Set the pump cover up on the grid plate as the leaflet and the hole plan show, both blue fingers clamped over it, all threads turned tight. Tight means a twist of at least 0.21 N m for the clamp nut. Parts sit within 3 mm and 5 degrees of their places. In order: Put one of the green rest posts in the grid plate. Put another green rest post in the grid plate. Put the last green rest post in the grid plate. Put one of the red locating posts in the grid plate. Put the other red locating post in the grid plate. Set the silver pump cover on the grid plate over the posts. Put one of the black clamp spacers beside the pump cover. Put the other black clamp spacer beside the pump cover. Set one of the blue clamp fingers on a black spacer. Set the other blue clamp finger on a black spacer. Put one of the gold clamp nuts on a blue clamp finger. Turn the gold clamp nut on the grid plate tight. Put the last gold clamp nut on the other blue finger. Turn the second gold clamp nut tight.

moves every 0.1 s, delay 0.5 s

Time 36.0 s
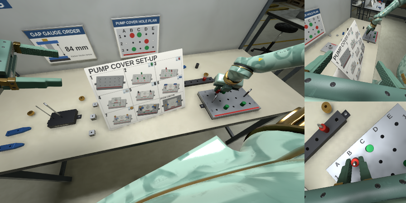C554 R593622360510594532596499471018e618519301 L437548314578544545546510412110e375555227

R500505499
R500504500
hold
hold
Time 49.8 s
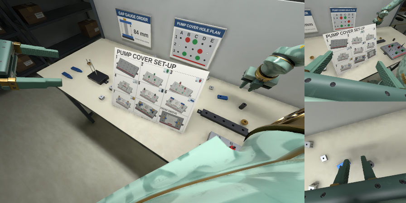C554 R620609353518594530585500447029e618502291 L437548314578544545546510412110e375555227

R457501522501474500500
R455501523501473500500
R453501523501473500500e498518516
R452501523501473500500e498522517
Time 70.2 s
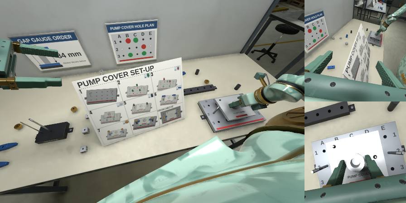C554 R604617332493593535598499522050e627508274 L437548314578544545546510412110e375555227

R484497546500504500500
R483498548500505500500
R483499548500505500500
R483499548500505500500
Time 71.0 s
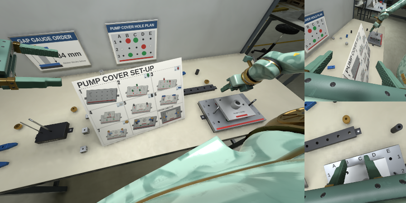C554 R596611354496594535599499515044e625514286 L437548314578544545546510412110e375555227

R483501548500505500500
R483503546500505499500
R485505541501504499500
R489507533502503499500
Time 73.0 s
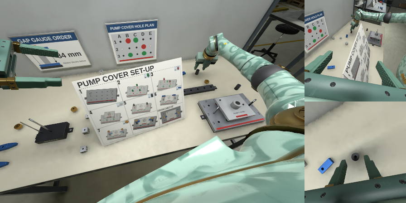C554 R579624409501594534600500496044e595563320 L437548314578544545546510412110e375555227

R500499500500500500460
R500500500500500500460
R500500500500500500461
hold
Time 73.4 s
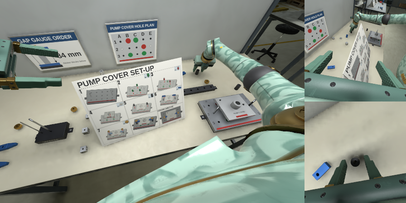C554 R579629411501594534600500497044e590566322 L437548314578544545546510412110e375555227

hold
hold
hold
hold
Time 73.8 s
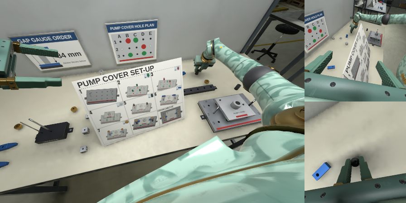C554 R579629411501594534600500497020e590566322 L437548314578544545546510412110e375555227

hold
hold
R501500500
hold
R501500500
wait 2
R500494500
R502488498500501500500
R507483490500502500500
R513481480500503500500
R521482469500506501500
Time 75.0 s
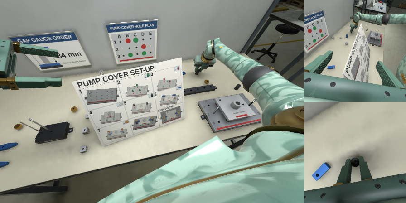C554 R579629411501594534600500497020e590566322 L437548314578544545546510412110e375555227

R527484461499508501500
R530485457499509501500
R530486456499509501500
R530487456499509501500
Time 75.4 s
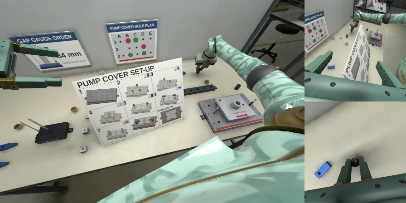C554 R580625409502594534600499496020e594564320 L437548314578544545546510412110e375555227

R530487456499509500500
R529486456499509500500
R529486456499509501500e507435477
R529486456499509501500
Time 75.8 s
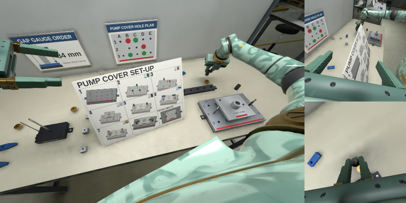C554 R591618395506594535599500485020e612556308 L437548314578544545546510412110e375555227

R530486456499509501500
R530487456499509500500
R529487457499509500500
R528489458499509500500
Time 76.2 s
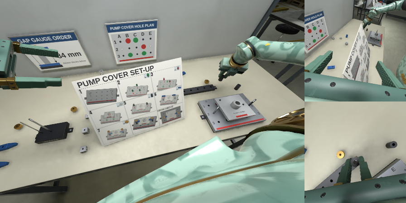C554 R603612376510594534596499473020e623530297 L437548314578544545546510412110e375555227

R526492461500508500500
R522497467500507500500
R517502475499506500500
R511506485
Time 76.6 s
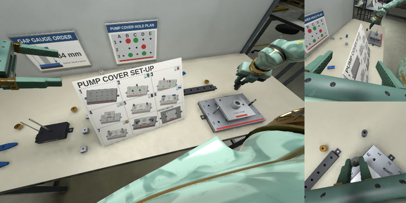C554 R616606358514594532592500461020e623510286 L437548314578544545546510412110e375555227

R505507492500501500500
R502505497
hold
hold
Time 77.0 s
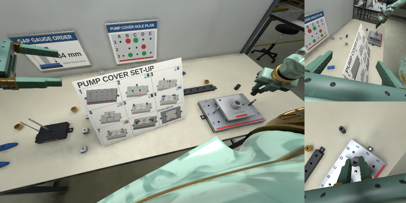C554 R627603342517594530587500450020e622500275 L437548314578544545546510412110e375555227

hold
R499499500
R498499500
R498500501
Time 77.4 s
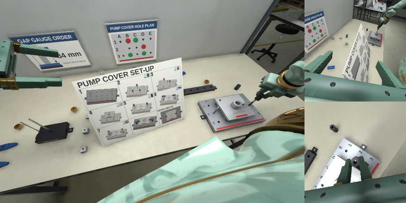C554 R630605338518594529585500448020e623500274 L437548314578544545546510412110e375555227

R498502501
R499504500
R500505499
R501504499501501500500
R500502500
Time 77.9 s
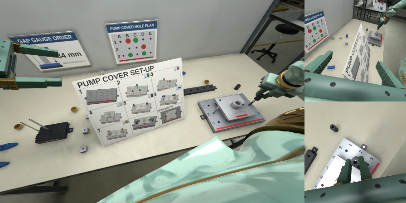C554 R629605338518594529585500447020e623500274 L437548314578544545546510412110e375555227

hold
hold
R500501499
R500506499
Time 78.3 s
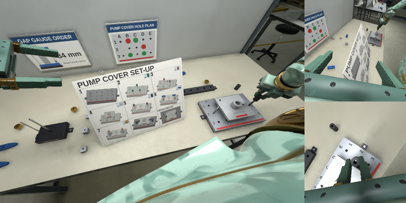C554 R629607338518594529585500448020e623501275 L437548314578544545546510412110e375555227

R500512500
R500518500
R500522500
R501523500
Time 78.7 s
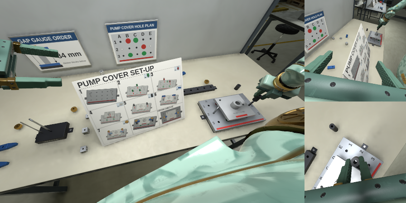C554 R629607338519594530585500447020e623501275 L437548314578544545546510412110e375555227

R500520500
R500513500
R500508500
hold
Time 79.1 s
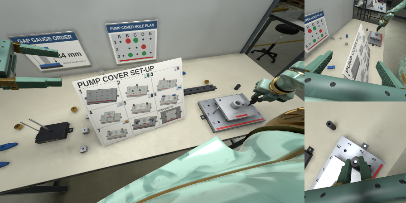C554 R629614338519594529585500447020e624505276 L437548314578544545546510412110e375555227

hold
hold
R500500500500499500511
hold
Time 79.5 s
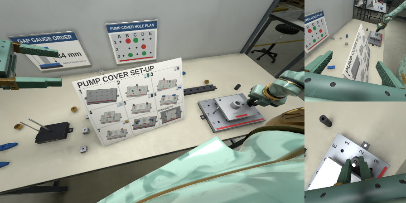C554 R629621338518594529585500447020e626511279 L437548314578544545546510412110e375555227

hold
hold
R500498499
R500494499
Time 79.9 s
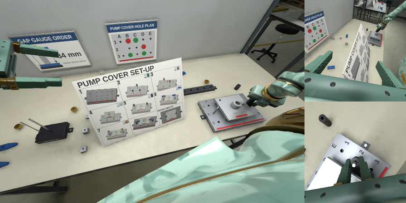C554 R629622338518594530585500447020e626512280 L437548314578544545546510412110e375555227

R500487500
R501477501500502500500
R503470504500503500513
R506466516499504500500
R510467528499506500500
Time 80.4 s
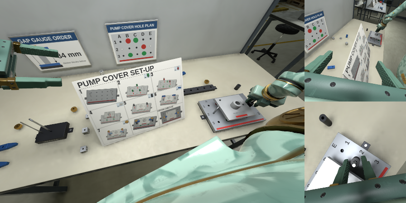C554 R629621338518594530585500448031e626512280 L437548314578544545546510412110e375555227

R513478539499507501500
R513490546500507501500
R508496550500507500500
R502500548500507500500
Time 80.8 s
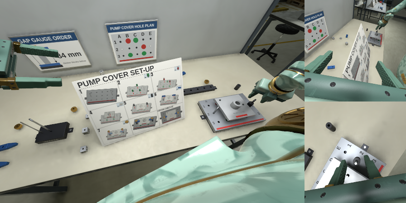C554 R630613339519594529584500446044e625506277 L437548314578544545546510412110e375555227

R491511537500507500500
R484522524500507500500
R488528514501505499500
R496529507501504499500
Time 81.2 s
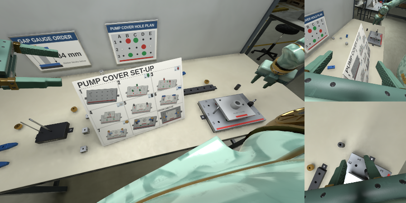C554 R634603355521594526578500438044e624507283 L437548314578544545546510412110e375555227

R499523503
R501515501500502500500
R501507500
hold
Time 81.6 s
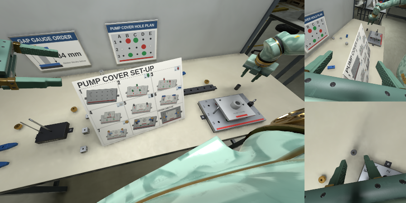C554 R630609371523595523571500429044e623522294 L437548314578544545546510412110e375555227

hold
hold
hold
R502507502
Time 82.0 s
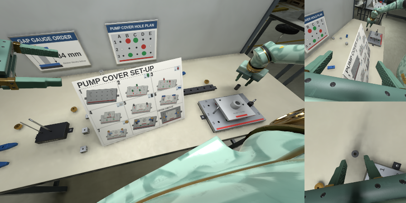C554 R630618373524595522568500427044e623531297 L437548314578544545546510412110e375555227

R504515504
R505521505
R506521506
R504516505501499500500
R502510502
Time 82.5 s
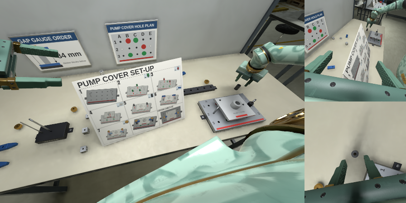C554 R630618373524594522568500427044e623532297 L437548314578544545546510412110e375555227

R502505500
hold
hold
R500499500500500500460
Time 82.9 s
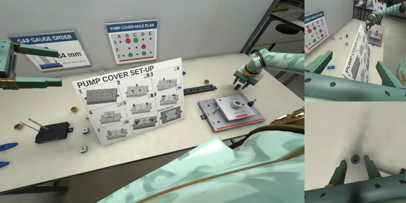C554 R633627375524595522568500427044e622540299 L437548314578544545546510412110e375555227

R500499500500500500460
R499499500500500500474
hold
hold
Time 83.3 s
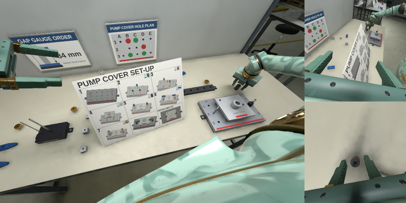C554 R633629375524594523569500427044e621543299 L437548314578544545546510412110e375555227

hold
hold
R501494500
R499487498500501500500
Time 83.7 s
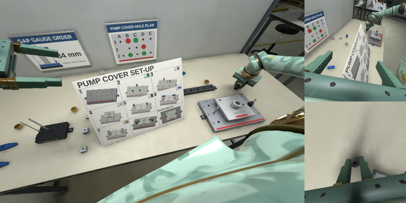C554 R633629376524594523569500427021e621543299 L437548314578544545546510412110e375555227

R493482492500502500500
R485480485500504500500
R476480477500506500500
R470481470499509500500
R467483467499510500500e501471491
R465484467499510501500e501478491
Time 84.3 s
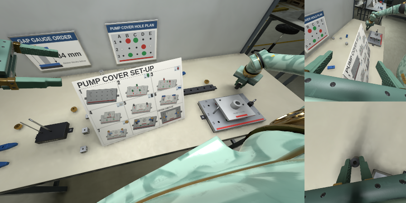C554 R633627375524594523568500427021e622541299 L437548314578544545546510412110e375555227

R465485467499511501500
R465485466499511500500
R465484467499510500500
R465484467499510501500
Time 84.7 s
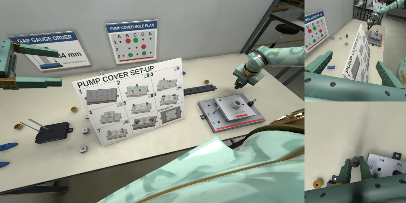C554 R624618367527594521562500421021e623527296 L437548314578544545546510412110e375555227

R465485467499510501500
R465485467500510500500
R466487468500510500500
R469490470499510500500
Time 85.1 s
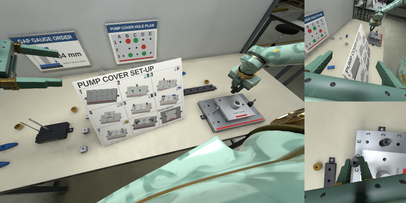C554 R609612352529594517549500413021e623518293 L437548314578544545546510412110e375555227

R474496475499508500500
R479501481499506501500
R486505488499504501500
R493507494
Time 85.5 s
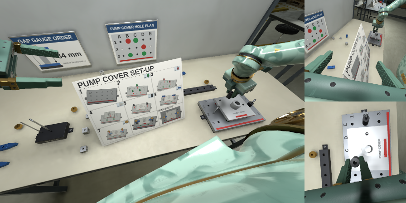C554 R594605338531594513536501407021e622514292 L437548314578544545546510412110e375555227

R497505497
hold
hold
hold
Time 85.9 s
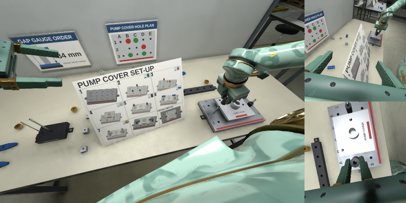C554 R582603328532594508524500403021e622518294 L437548314578544545546510412110e375555227

R500500501
R500502502
R500504502
R500505501
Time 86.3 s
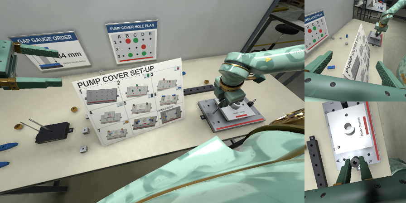C554 R580605326532594507523500403021e622521296 L437548314578544545546510412110e375555227

R500505500
R500505500
R500505500
R501504500
R500502499
